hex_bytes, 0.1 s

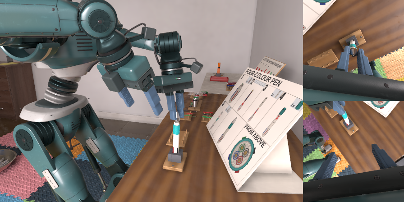R -22 144 464, 34 86 37, 74 0 -68, 80. L 74 218 595, 12 98 -15, -84 2 -54, 18. Base. Camera 377, 0 28 96, 100 1 0

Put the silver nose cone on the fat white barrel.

80080080080080080044D7FA7FA80F800800800DF2800800800
